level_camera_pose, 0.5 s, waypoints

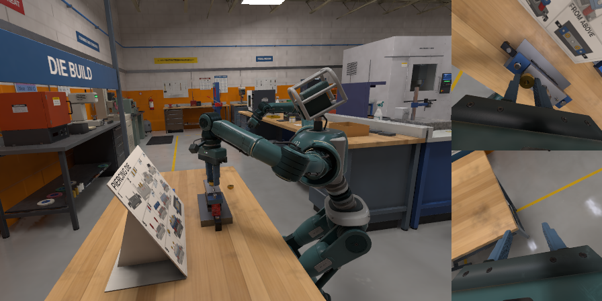R 97 260 1522, -63 77 6, 9 -1 100, 62. L -56 302 827, 0 100 -1, -62 0 78, 28. Base. Camera 445, -1 23 97, 100 4 0
R524565631437577506509499600062 L486576457500600499438500578028 B500500500

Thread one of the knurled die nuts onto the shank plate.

R524565630 L486578458500600499436500577000
